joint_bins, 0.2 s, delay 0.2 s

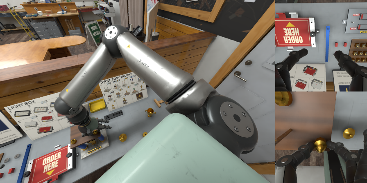R joints 107 0 -122 105 -54 9 -69, 425 35 196, -1 1 -100, -14 -99 -1, 22, tips 0 -22 145, 23 88 140, 0 17 146, -23 86 141. L joints 115 64 -127 87 -77 11 1, 514 499 262, 0 0 -100, 33 94 0, 55, tips 0 37 145, 23 -102 129, 0 -36 147, -23 -103 129. Torso joints 912. Base. Camera 116 -46 786, 51 -42 -75, -63 -77 0

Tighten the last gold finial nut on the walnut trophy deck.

117 134 141 127 113 119 213 14 128 128 128 128 129 127 128 128 128 128 127 128 128 128 128 128 128 128 128 113 128 128 128 128 128 128 128 128 128 128 128 128 128 128 128 128
